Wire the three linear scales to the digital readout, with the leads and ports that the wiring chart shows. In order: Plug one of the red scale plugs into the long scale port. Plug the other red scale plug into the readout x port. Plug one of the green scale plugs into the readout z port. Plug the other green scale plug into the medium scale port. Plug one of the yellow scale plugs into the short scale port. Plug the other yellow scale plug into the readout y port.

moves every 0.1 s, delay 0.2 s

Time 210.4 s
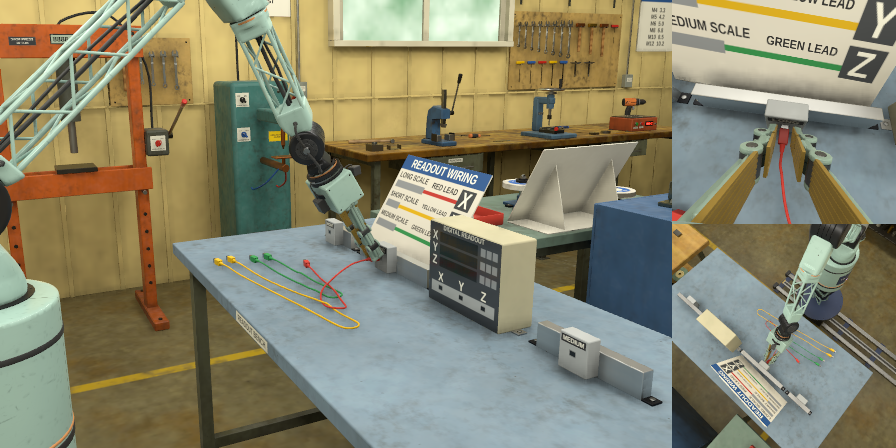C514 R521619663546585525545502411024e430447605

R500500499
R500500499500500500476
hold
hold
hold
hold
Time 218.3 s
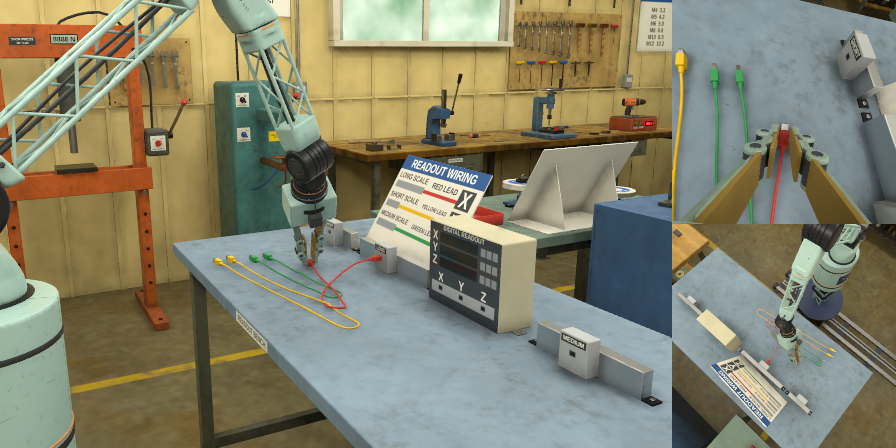C514 R480627679494584554595488529017e437452602

R502503495499500505500
R500502497
hold
hold
hold
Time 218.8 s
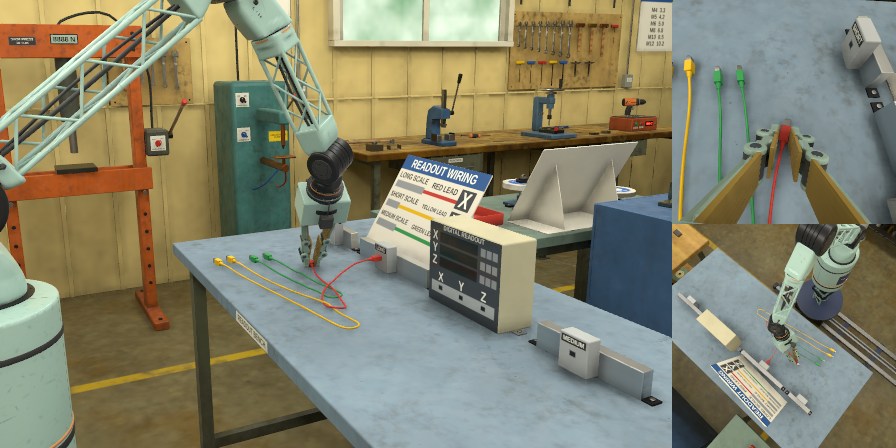C514 R482628677484584551596501530017e442456602

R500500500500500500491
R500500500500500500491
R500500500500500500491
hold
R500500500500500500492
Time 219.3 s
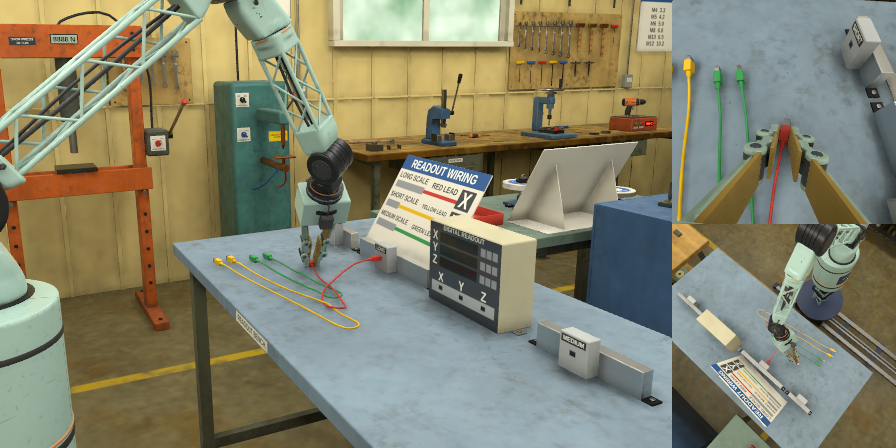C514 R482628677484584551596500530017e442457602

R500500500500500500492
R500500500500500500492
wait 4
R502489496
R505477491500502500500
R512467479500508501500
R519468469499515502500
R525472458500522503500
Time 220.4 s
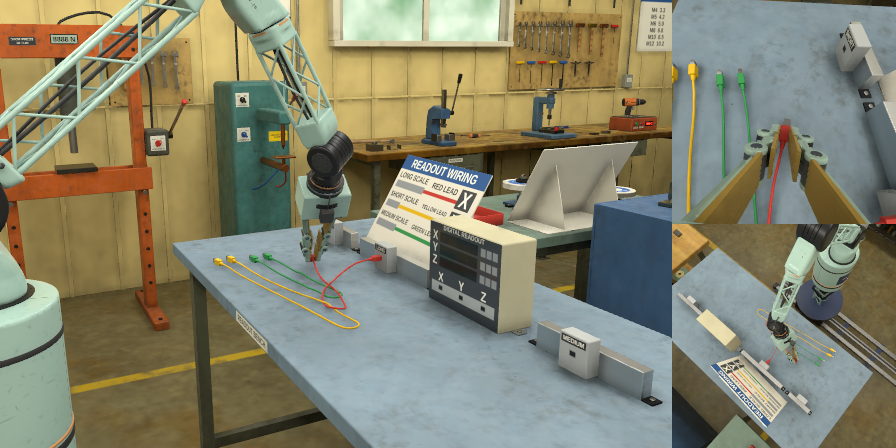C514 R483624675485584552596500528015e440453599

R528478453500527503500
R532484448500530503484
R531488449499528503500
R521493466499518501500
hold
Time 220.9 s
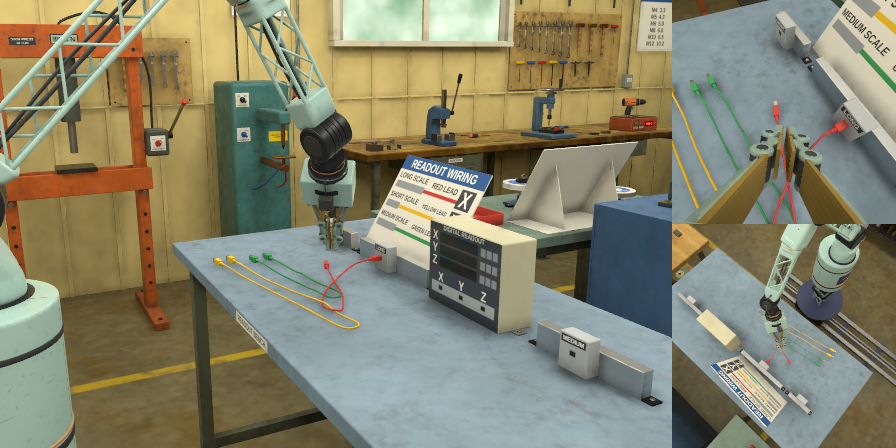C514 R496611655502583555599505489005e436441582

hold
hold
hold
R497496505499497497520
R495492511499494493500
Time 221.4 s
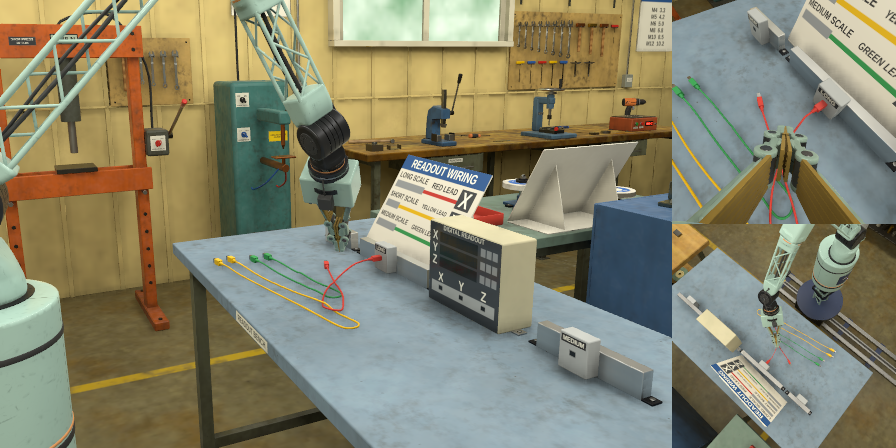C514 R501609646510584554596506473000e434438577

R491494519498492489500
R488499525497490486500
R486504528497490486500
R486505528498490487500
R487507527499491488500
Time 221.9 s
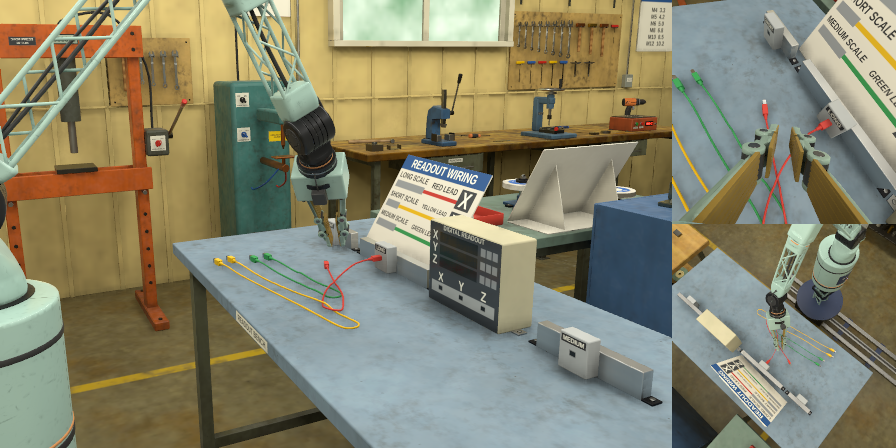C514 R497607654516583553598489486020e429436582

R487508526499491488500
R488508523500492488500
R489510522500492488500
R491510519501492490500
R492510516501493491500
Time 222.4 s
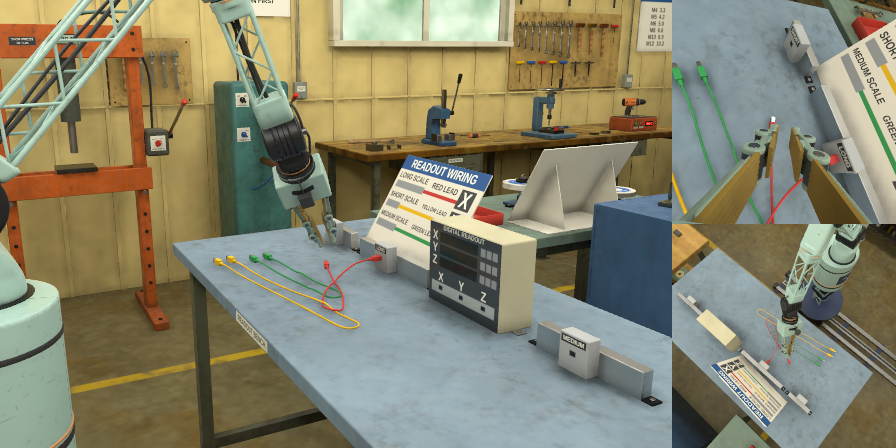C514 R491611667526580554595468502020e425437593

R495510511501496494500
R496509508501498496500
R499506504
hold
hold
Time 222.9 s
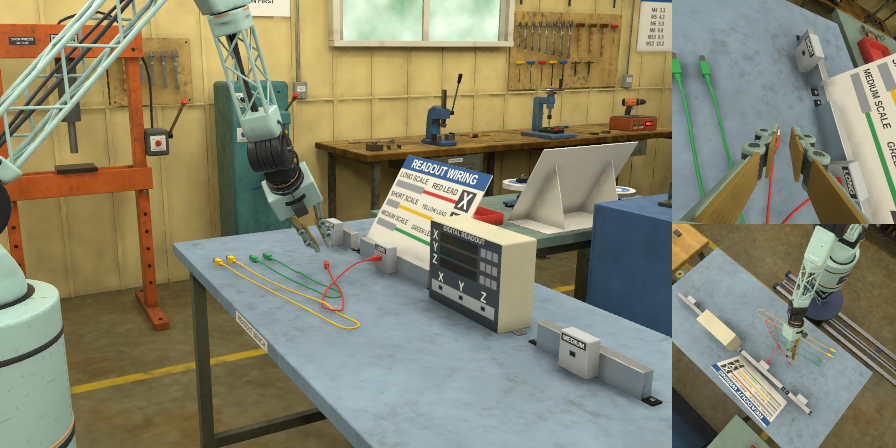C514 R488616674530576557590457509020e426441600

hold
R499511500
R498520501500499501500
R498524501
R499519500
R500513500
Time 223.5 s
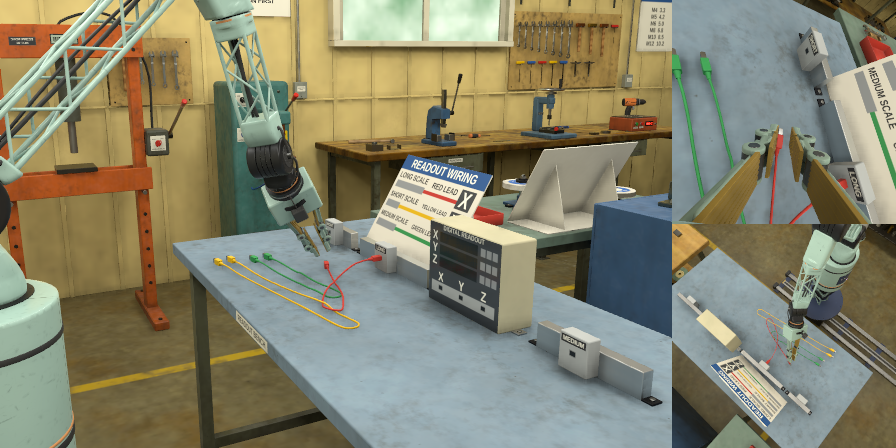C514 R487619674530576557590458509020e429445602

R501511500
R503505500
R506501500
R508502501
R508504501499500500497
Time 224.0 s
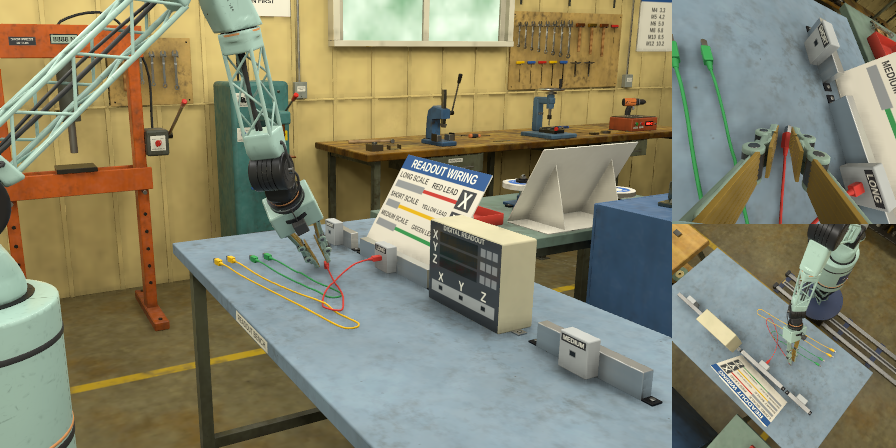C514 R487626674529576558590458510020e433450605

R506503500
R503502500500501501500
R501502500500501505500
R502502501499500509500
R503501500499500512500
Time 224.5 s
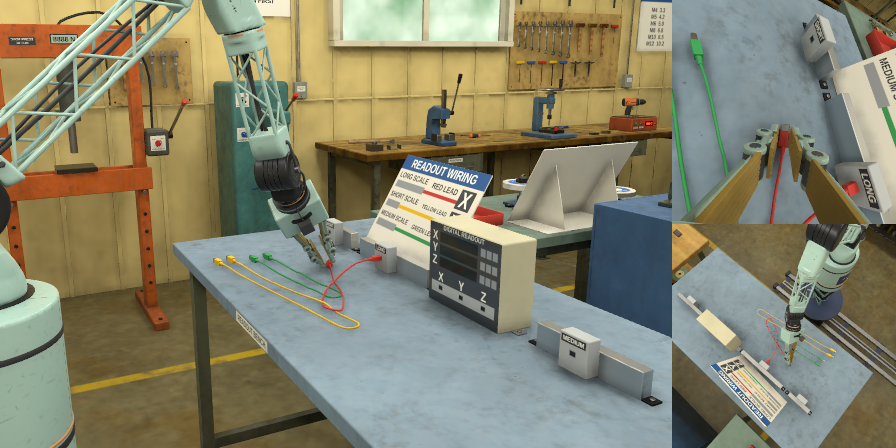C514 R491627675529576558590458510017e434450605

R504499500499500512500
R504499500499500511500
R504500500499500511500
R504500500499500511500
R504500499499499512500
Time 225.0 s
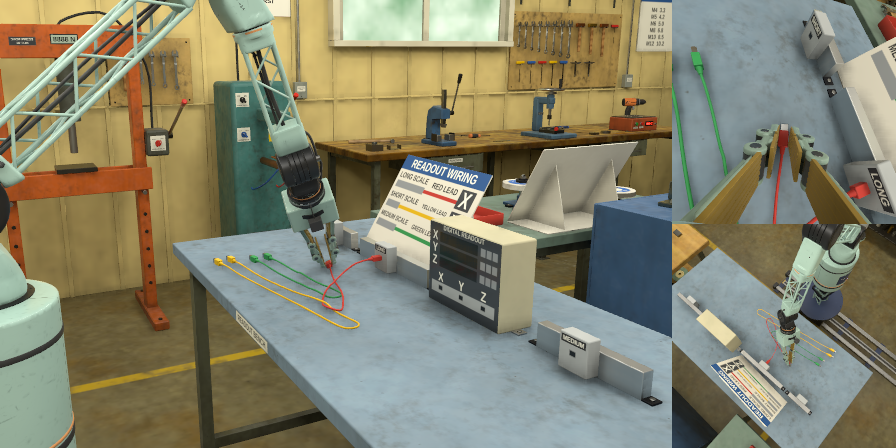C514 R492627675516581556596474510017e437451601

R504501499499499514500
R505502497499500515500
R504503496499500510500
R501503495
R500502497
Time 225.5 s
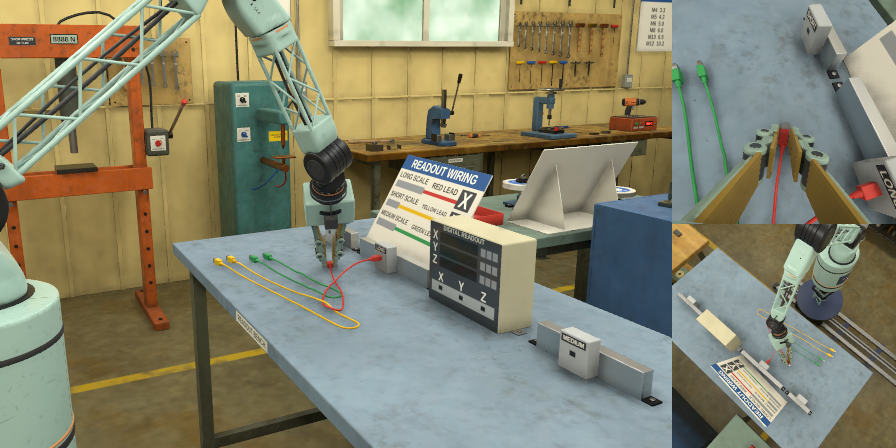C514 R494627675497584554599497511017e443455599

hold
hold
R500500500
R500500500500500500491
R500500500500500501491
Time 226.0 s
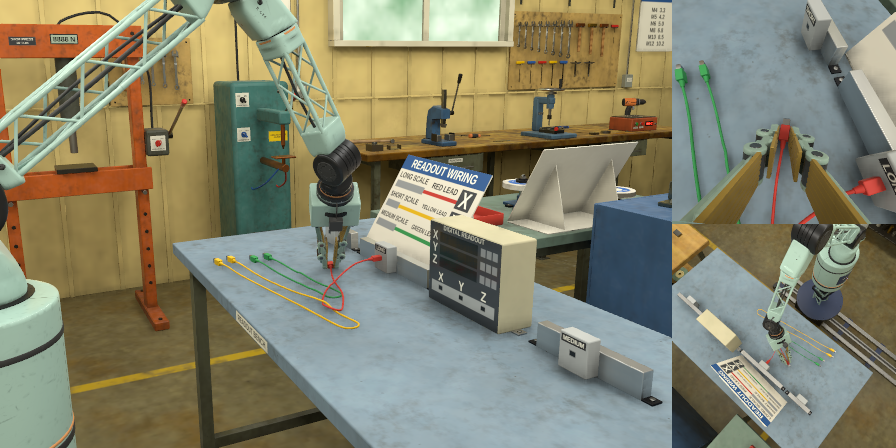C514 R495628673494584554599500511017e445457598

R500500500500500500483
hold
hold
hold
hold
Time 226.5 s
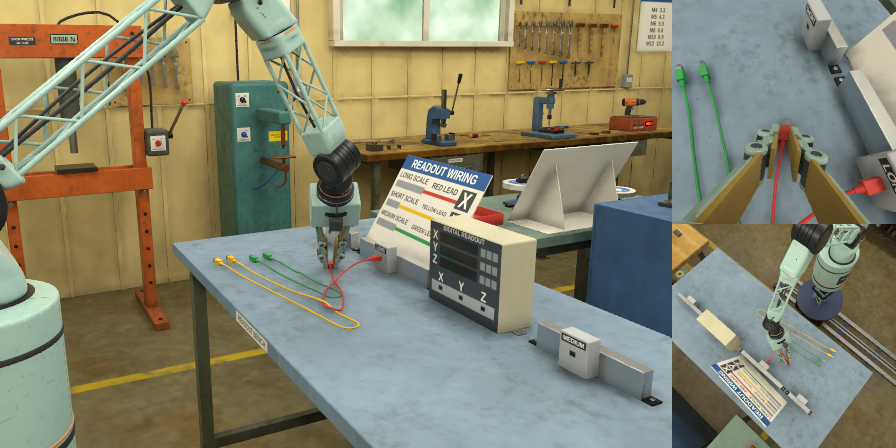C514 R495628673494584554599500511015e445457598

hold
R501490497
R503479493500502501500
R508469481500507501500
R514469471500513501500
R519472460500519502500
R521477454500524503500
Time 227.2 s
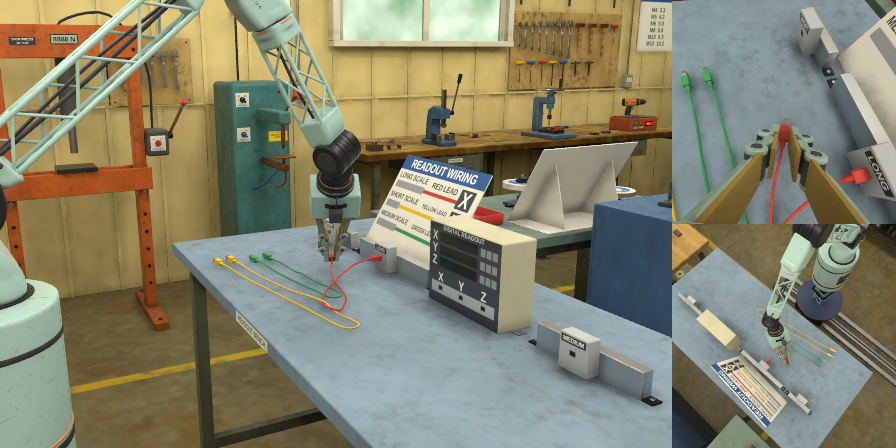C514 R496621670496584554600501507015e442451594

R524484450500526503500
R525488447500526502500
R528492446499525502500
R528495445499525502500
R529497446499525502500
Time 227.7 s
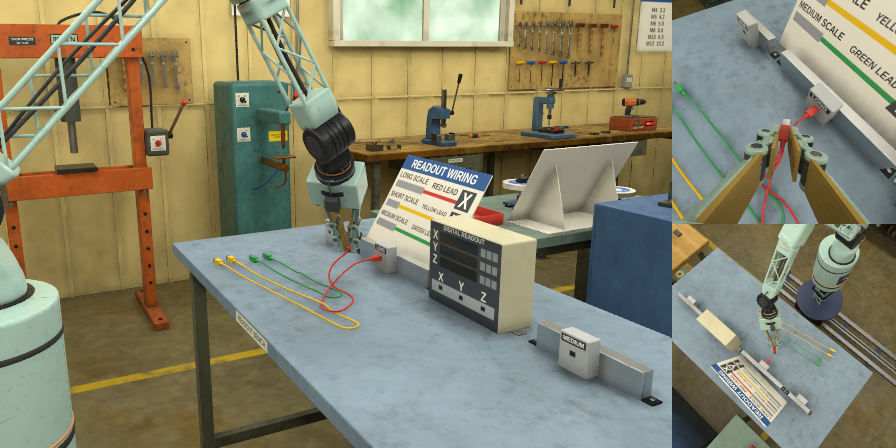C514 R508610647514583554594505467015e436440578

R529500446499525501500
R531504447499525501500
R532507448500526501500
R534511449500523501500
R535515453499519500500
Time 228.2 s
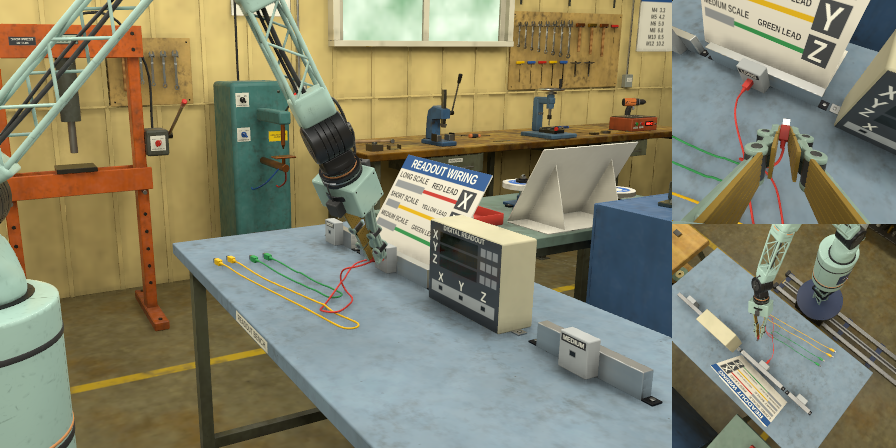C514 R523608619532583545571510431015e437437565

R534519464499511500500
R529519476499505499500
R522517489
R515513498
R511506503
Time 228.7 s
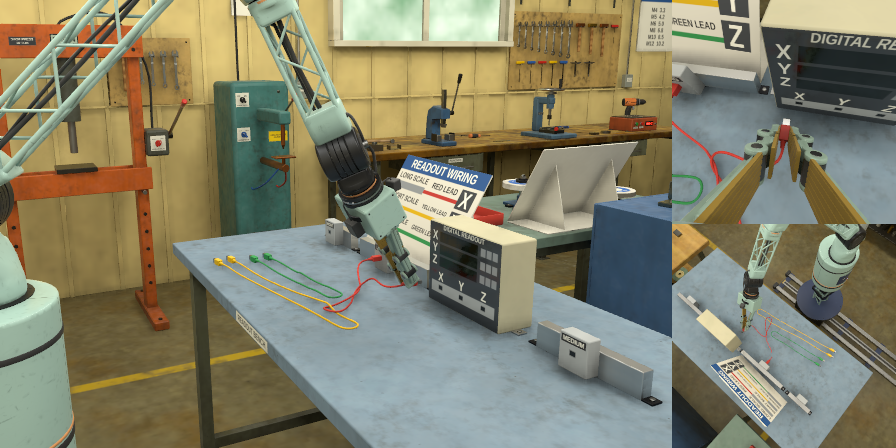C514 R539616598541584536551512415015e446443557

R509502505
R506500504
R505500502
R503500501
hold
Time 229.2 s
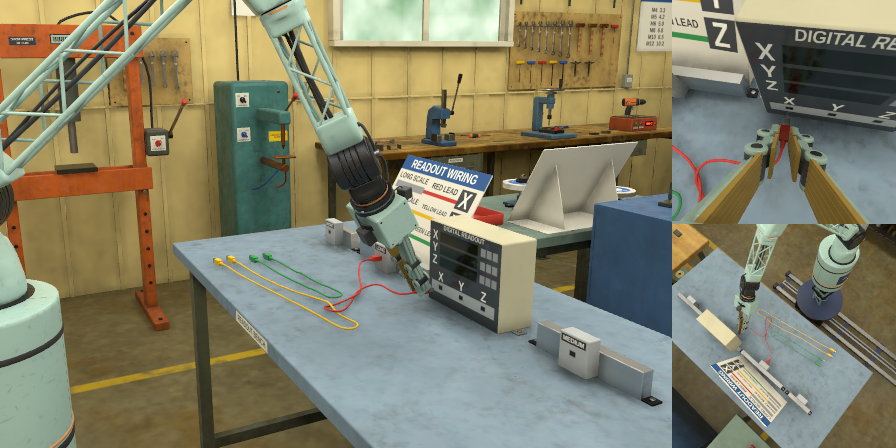C514 R544620599542584535550511414015e450447558

hold
hold
hold
hold
hold
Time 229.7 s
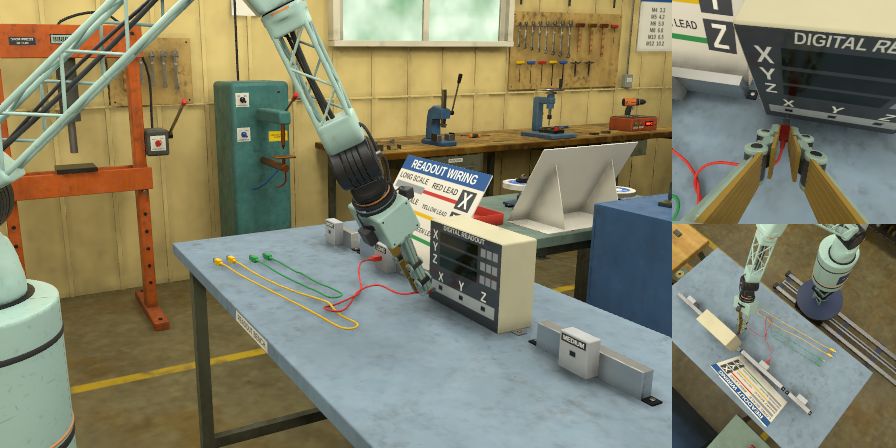C514 R545620599542584535551511414015e450448558

R502500501499501500500
R504500502
R505500503499501500500
R506500503
R506500503
R506500503
R506499503
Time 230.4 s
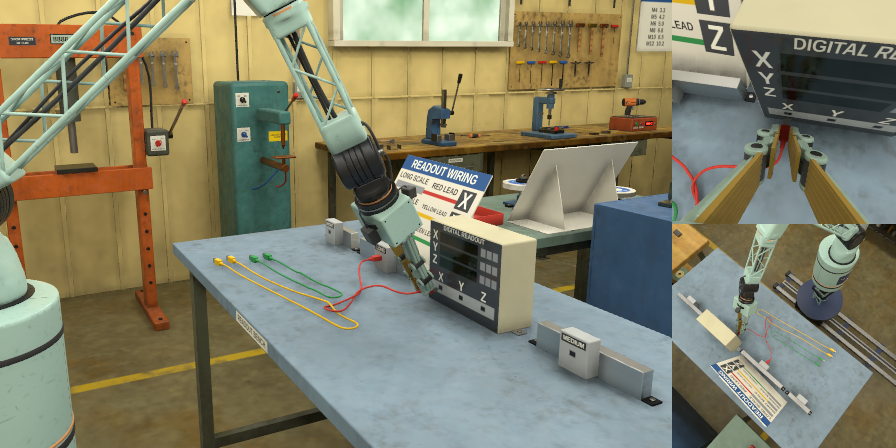C514 R547620600542584534550510414015e450448560

R505499503
R505499502
R505499502
R506499503
R507499503
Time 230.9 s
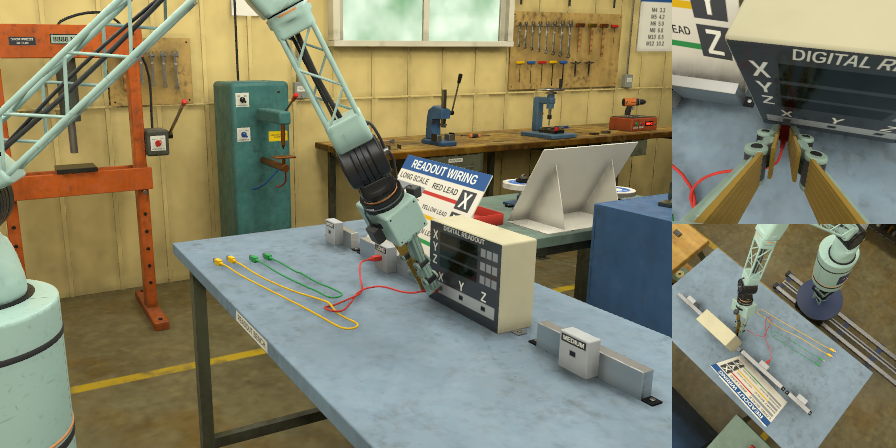C514 R549620602542584534550510414015e451449561

R507500503
R507501503
R508500504
R509499505
R508500504
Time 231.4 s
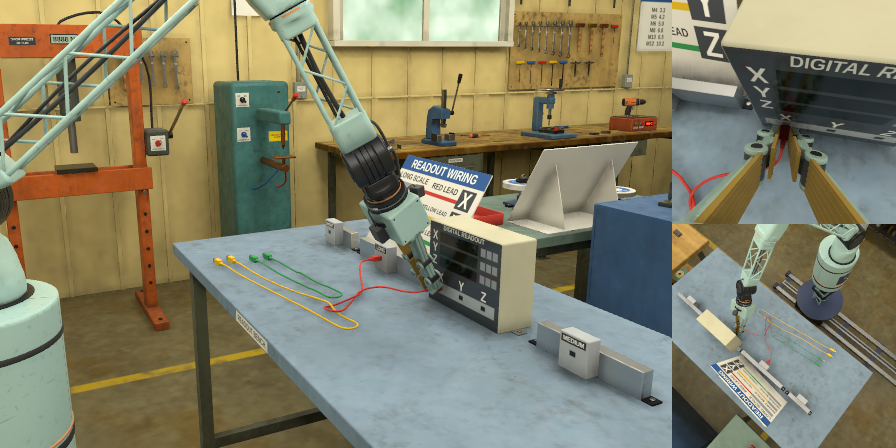C514 R551620602542584534550510414015e452450561

R506500503
R504500502
R503499502
hold
hold
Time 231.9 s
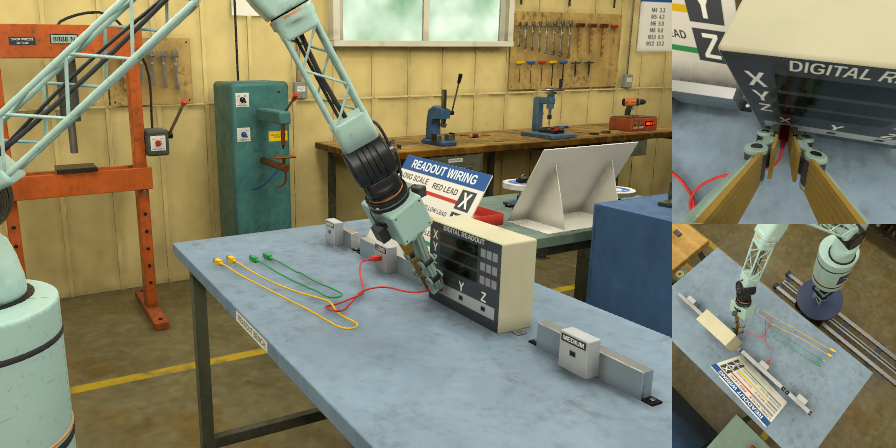C514 R552620603542584533549510414015e452450561

R501499501
R500499500501500499510
R500499500501500500509
hold
hold
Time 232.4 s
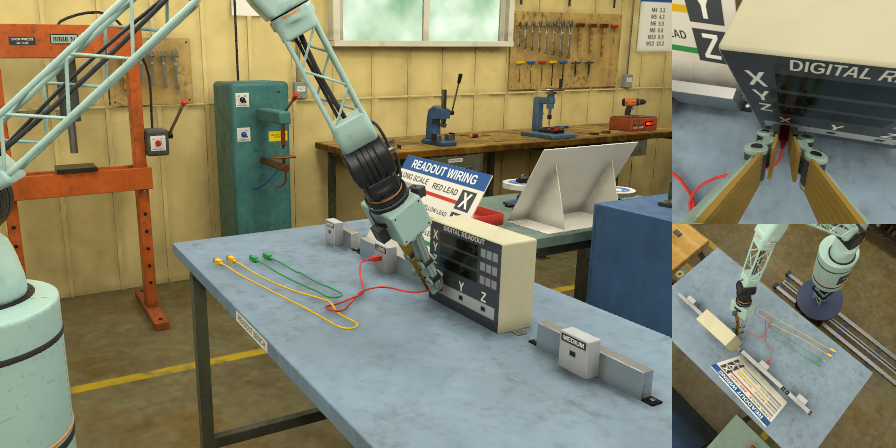C514 R552620603543584534549510413015e452450561

R499500500
R497494498
R494488496500500500496
R489481496
R484479500499499500500
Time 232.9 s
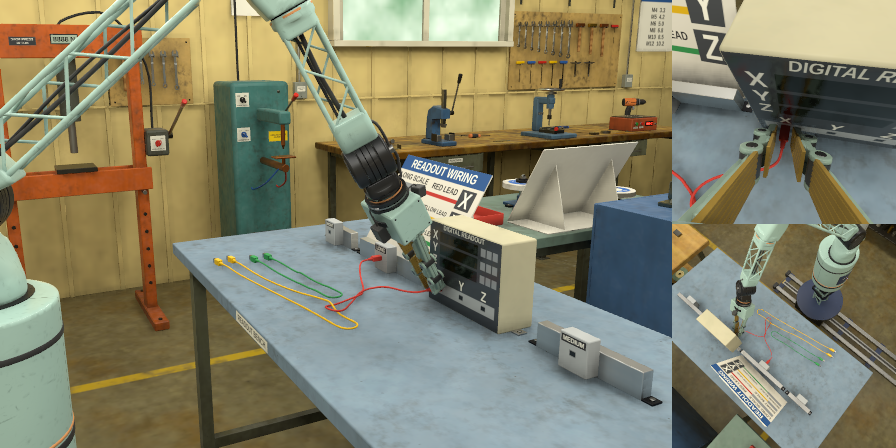C514 R552619603542584534549510414024e451450561

R473477509498494499500
R461477518496488498500
R452480527495481497500
R449485533494475496500
R447491537494473496500
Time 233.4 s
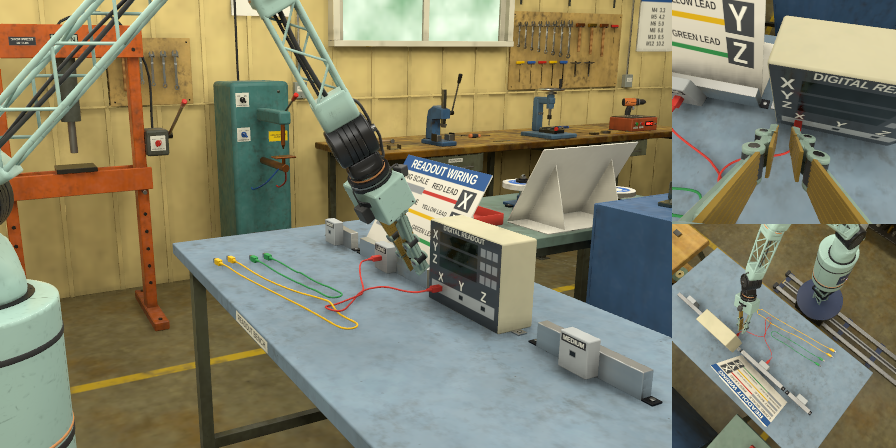C514 R540608605542584535556507418020e441439561

R447494540494474495500
R447497541495475495500
R447497542497475495500
R448499542498476496500
R449501543498477496500
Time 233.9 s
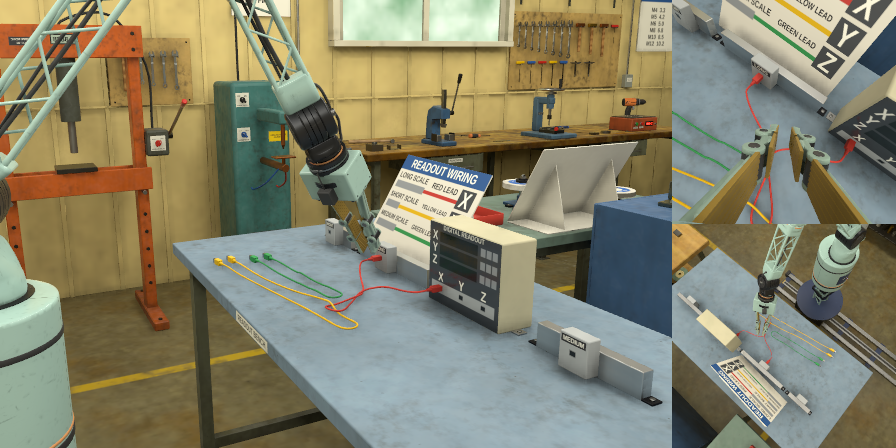C514 R517602621535584541583493445020e427430568

R449502543498477495500
R449504543499477495500
R449504544500477495500
R450505544501477495500
R450506544501476494500
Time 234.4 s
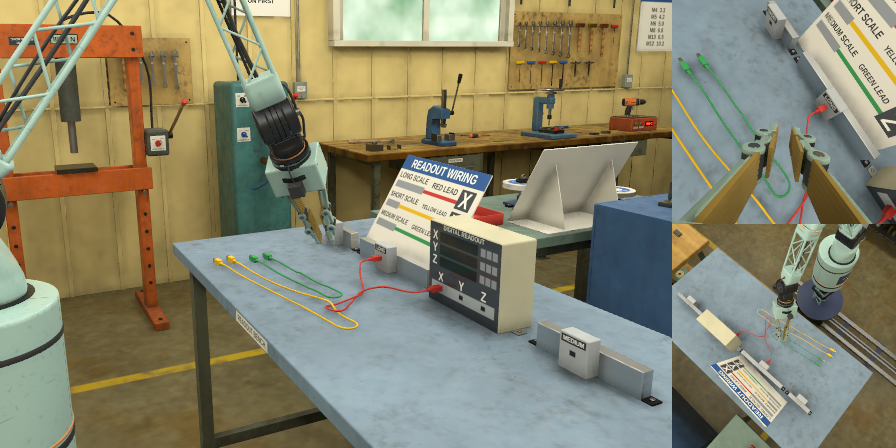C514 R488602644526584549597479485020e418427578

R450507544502476494500
R451509544503475494500
R451511544503474494500
R452514544504474494500
R453516543504476495500
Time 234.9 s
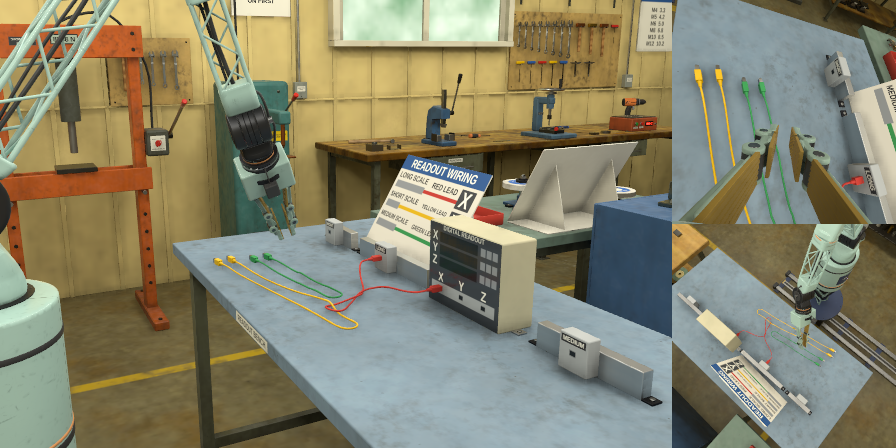C514 R463605666515581557592467523020e412428591

R460518537504482497500
R468518529503489499500
R480517519503494500500
R489514510
R496509504
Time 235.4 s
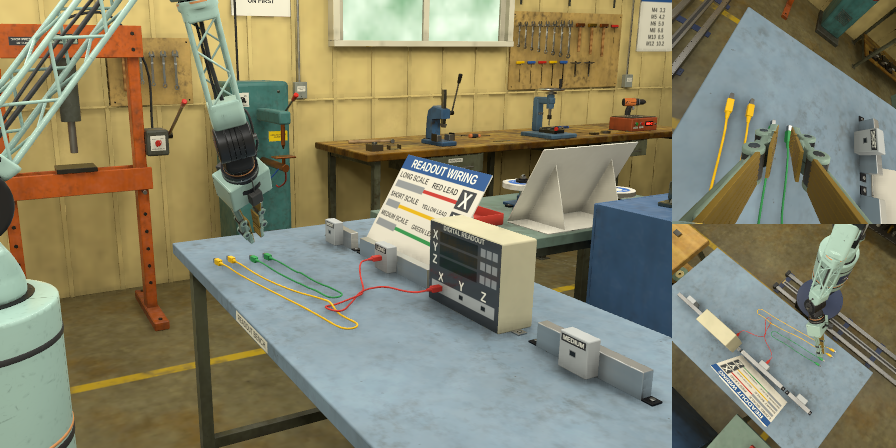C514 R441612685502578562576458551020e411435606

hold
hold
hold
R501510500
R501520500
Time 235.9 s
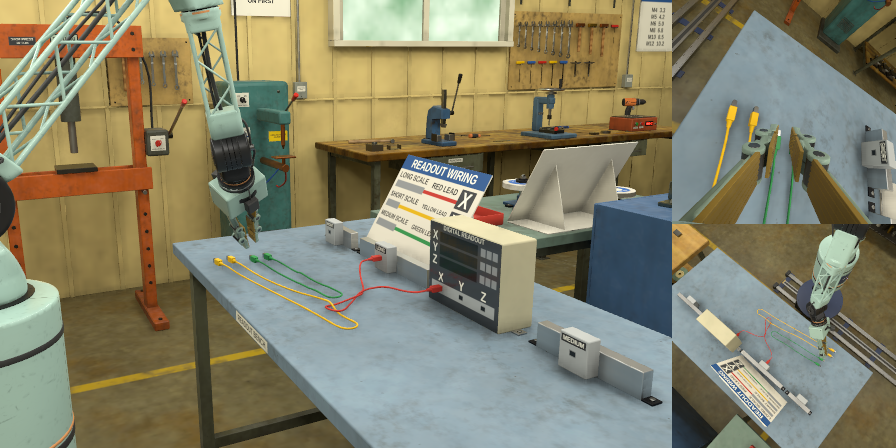C514 R439616687500577564575458551020e413438610

R501524500500499501500
R499519500
R500513500500500500500
R500510500
R503505501
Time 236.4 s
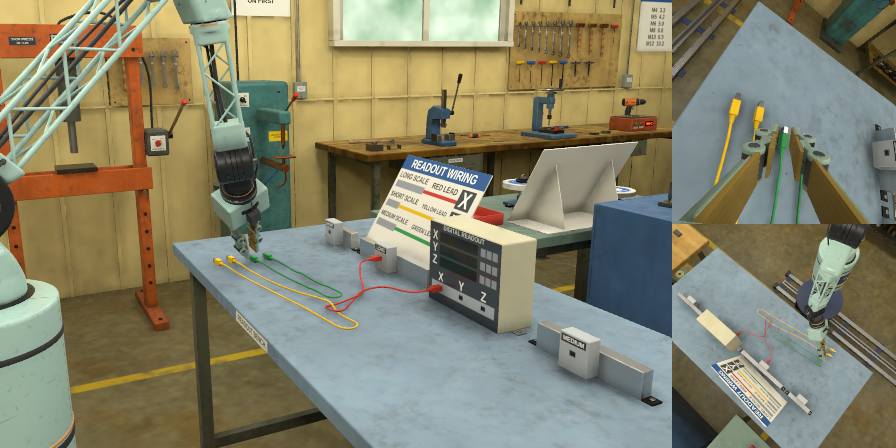C514 R439623687499577564574458552020e419444614

R505501503
R507502505
R506503505500500500497
R504503503
R502502502499500501500
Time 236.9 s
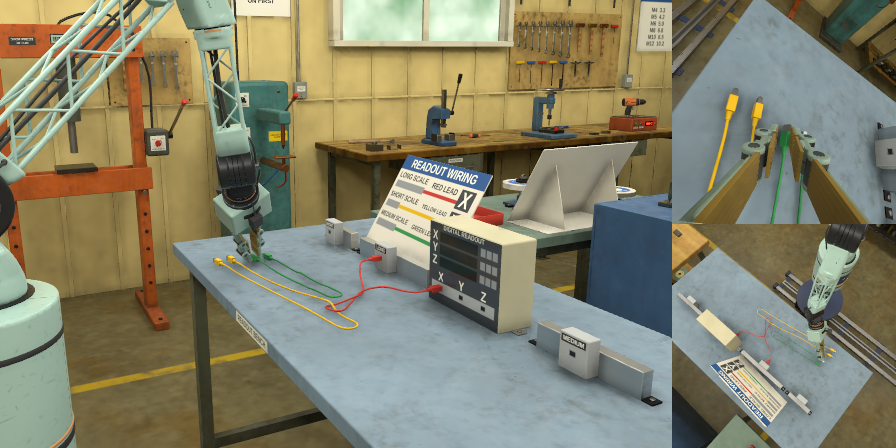C514 R441626689499577564574458552020e421447616

R501501501497500505500
R502501502494500509500
R503499502493500511500
R504499503492500511500
R505499502492500510500
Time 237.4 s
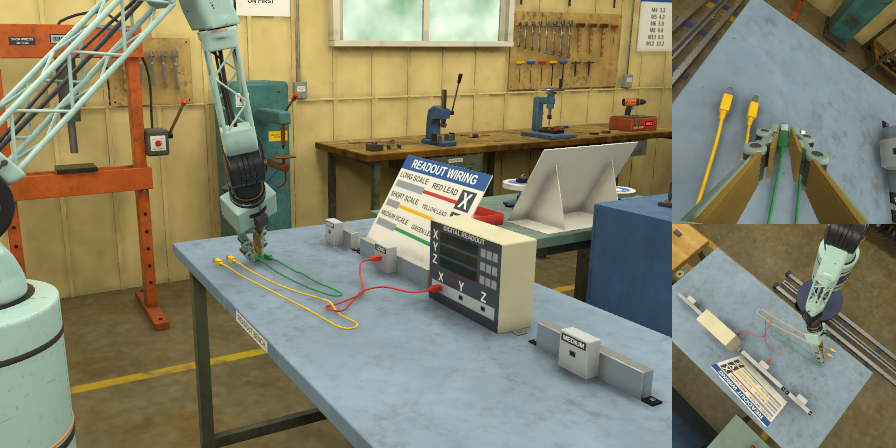C514 R442627690494579561577464553017e422447616

R505500502492500510500
R505501502492500512500
R505502501491500513500
R506503499492500512500
R504503497
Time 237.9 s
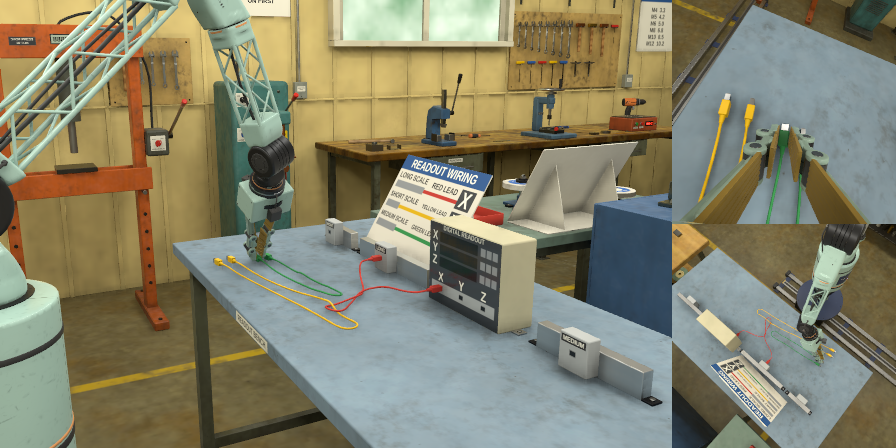C514 R444627691479584550581487557017e424449616

R503503496
R500501498500500500500
hold
hold
R500500500
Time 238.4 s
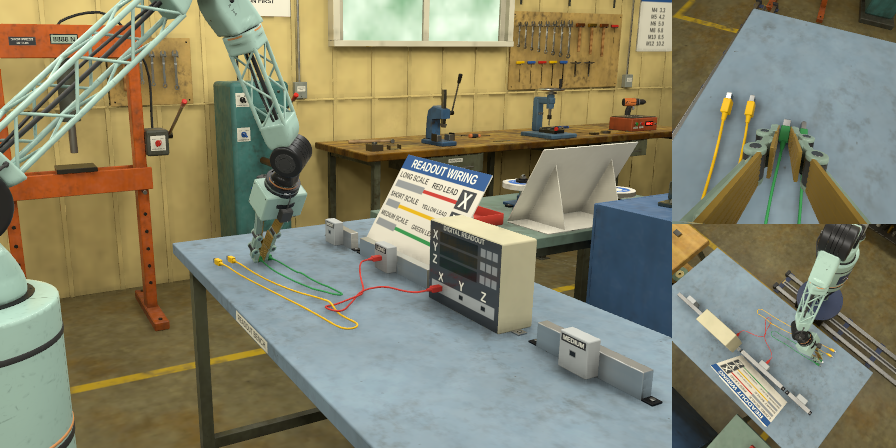C514 R446628690470585543582500557017e428453616

R500500500500500500491
R500500500500500500483
hold
hold
hold
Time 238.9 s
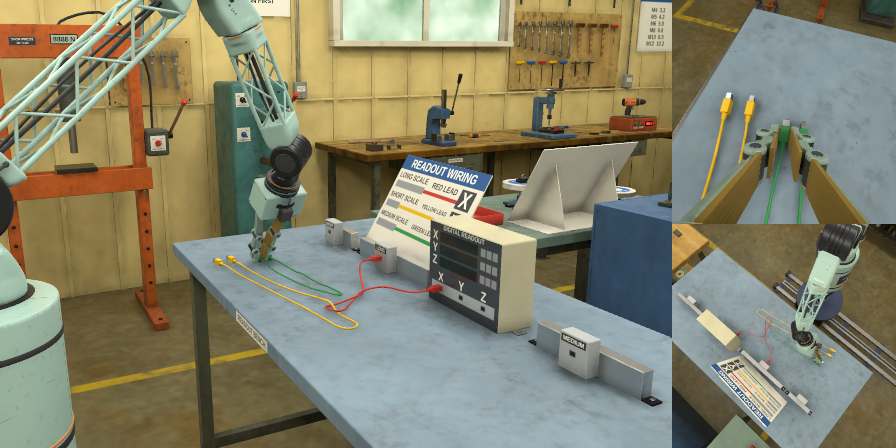C514 R446628690470585543582500557017e428453617

hold
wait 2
R502489497
R506478491500501500500
R515469479500505500500
R525470469500510501500
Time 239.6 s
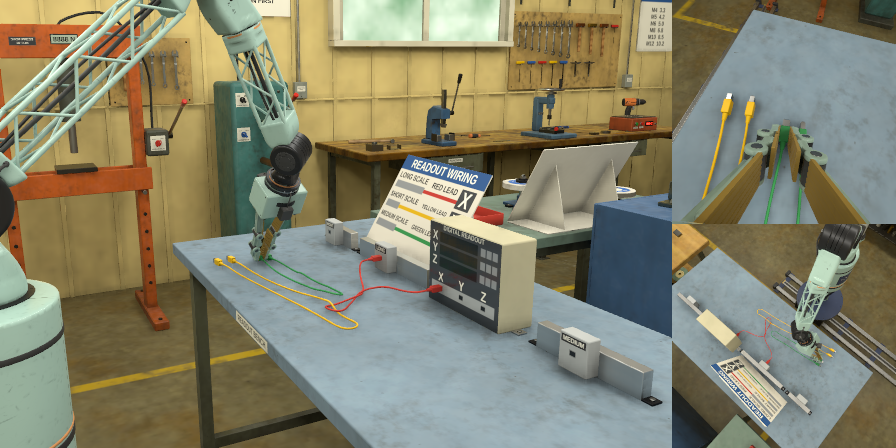C514 R447625690470585543582500557015e427452616

R533473459499517502500
R538477453499522502500
R539482450499524502500
R540485448499524502500
R541489449498524501500
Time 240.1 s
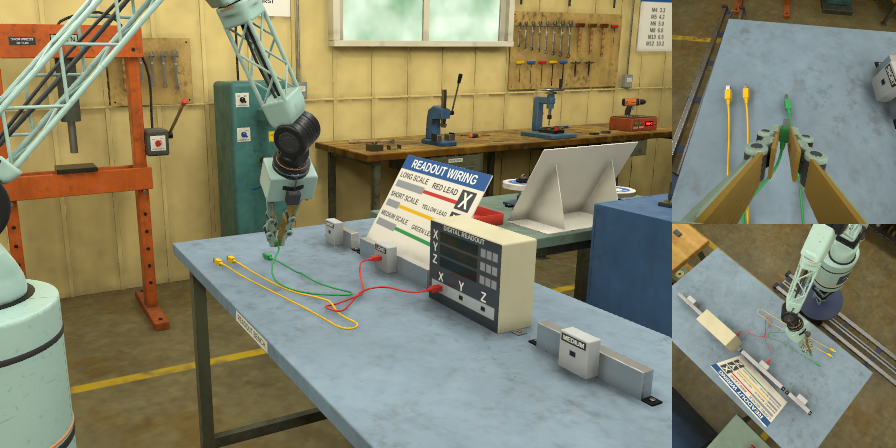C514 R462611671481584550594502533015e426440598

R542491449498523501500
R542493449498522501500
R542494448498521501500
R543496448498521501500
R543497448498521500500
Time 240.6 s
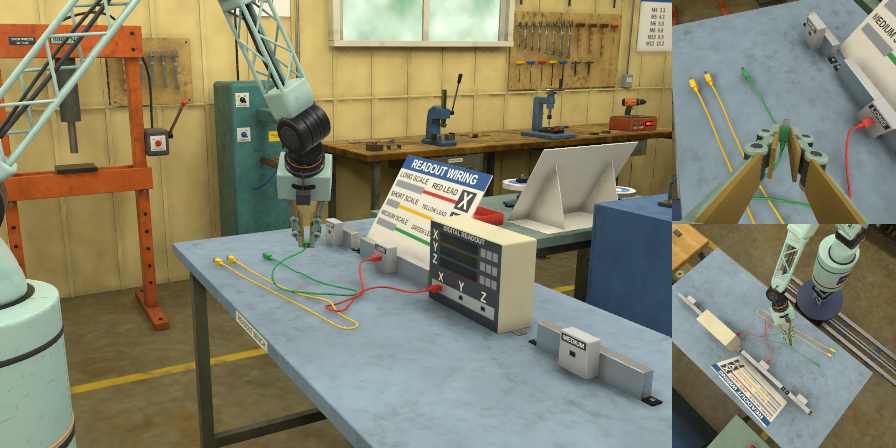C514 R483606645499584554600505493015e428433578

R544498448499521500500
R543499448499521500500
R544500448499521500500
R544502449499521500500
R545503449499521500500
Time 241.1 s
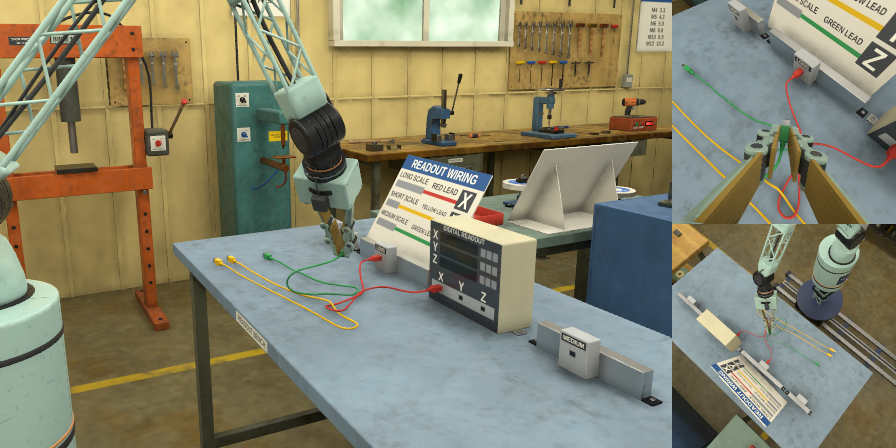C514 R505604618516584552591508459015e432432562

R545503450499522500500
R545504450499523500500
R546506450499523499500
R547509451499521499500
R547510452499518499500
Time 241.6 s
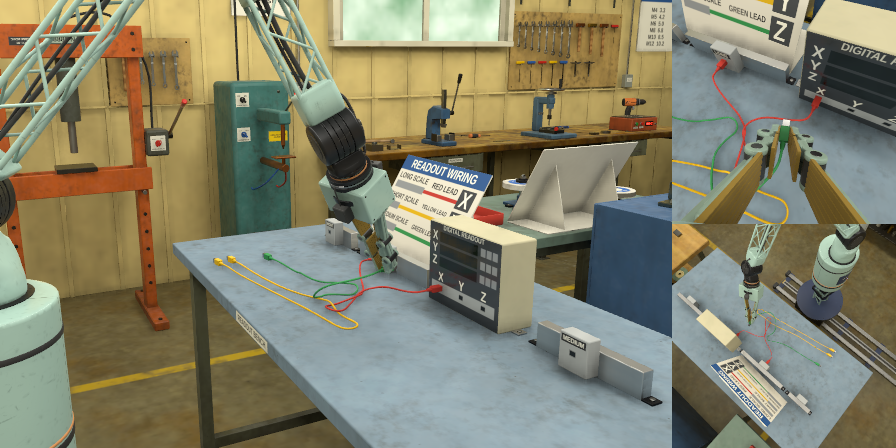C514 R527606592531584544569511429015e437434550

R549513454499514499500
R548516457499509499500
R543519466
R537519476499502498500
R526517488
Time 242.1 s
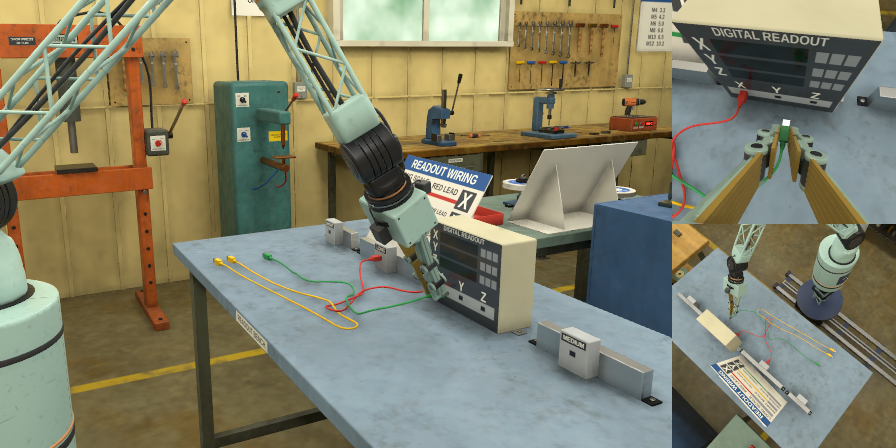C514 R551613569539585535551512415015e448443540

R517514497
R512507503
R510504505
R507501504
R504499503
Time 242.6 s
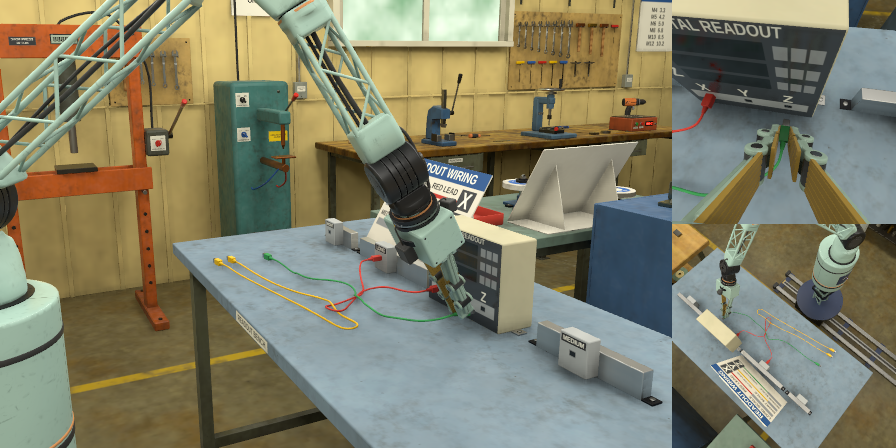C514 R561620565541585534550511414015e456452536

hold
R501500501
hold
hold
R501500500
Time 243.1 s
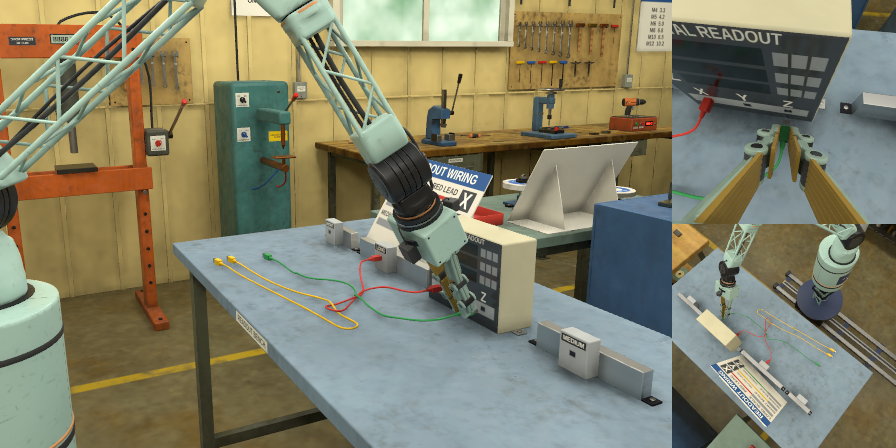C514 R562620566541585534550510414015e457453537

R503500502500501500500
R505500503
R505500504
R505500503
R505500503
R506500503
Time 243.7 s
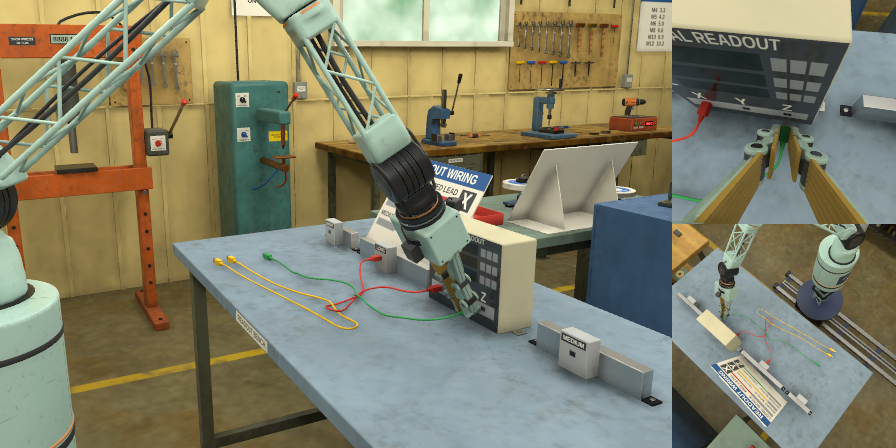C514 R564620567541585534549510414015e458454538

R506500503
R506500503
R505500503
R505500503
R506499503
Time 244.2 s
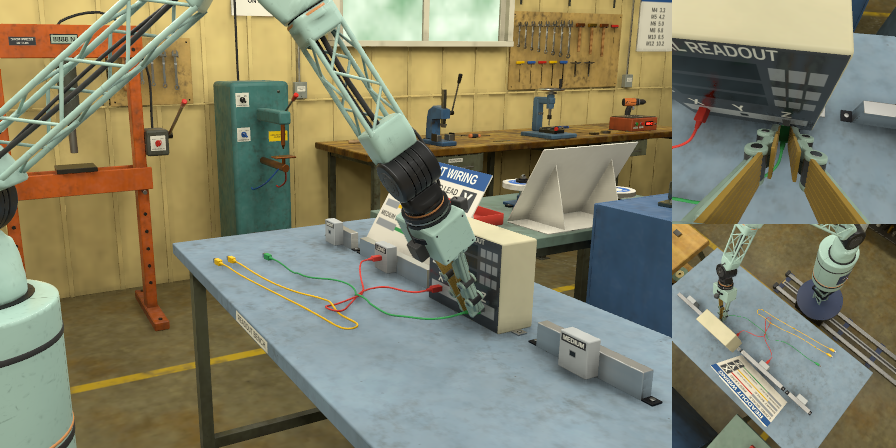C514 R567620568541585534549510414015e459455539

R506500503
R507501503
R508501504501501498500
R509499504
R510499505
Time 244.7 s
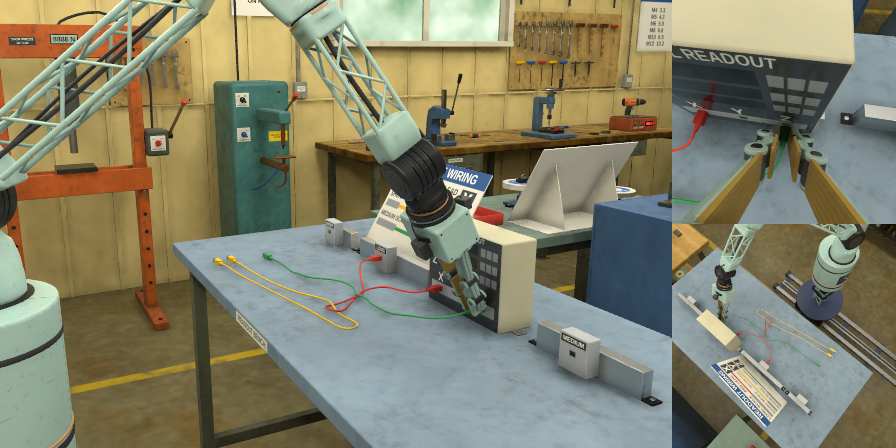C514 R568620569540585533549510414015e460456540

R509500504
R508501504
R505500502
hold
hold
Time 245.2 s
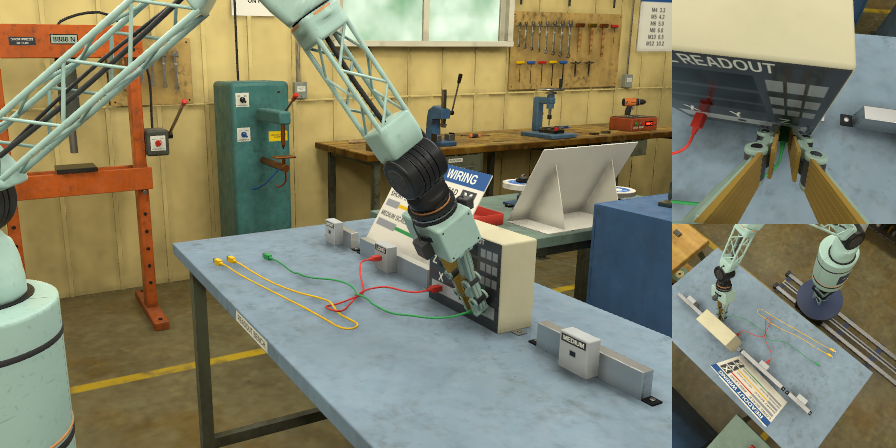C514 R569620570540586532549510413015e460457540

R502499501
R500500501501500497510
R500500500500500500509
R501499500500499501500
hold
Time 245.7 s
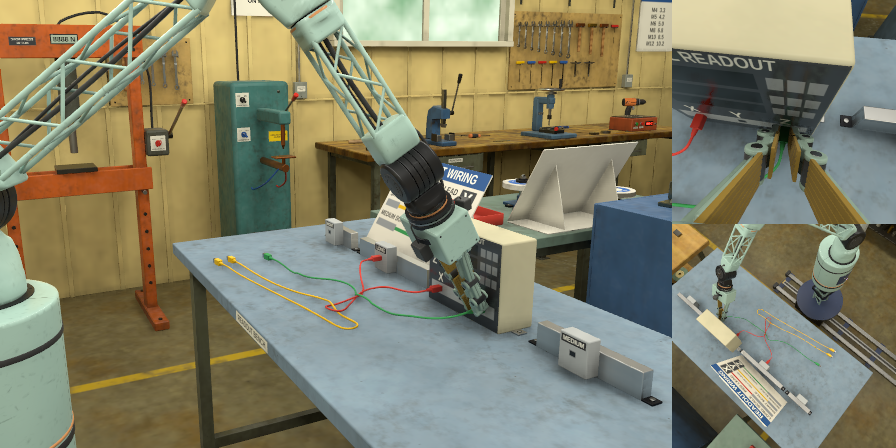C514 R569620570543584533548510413015e460456540

R501499499
R498494498
R495487496500500500496
R489480498
R483478503499499500500
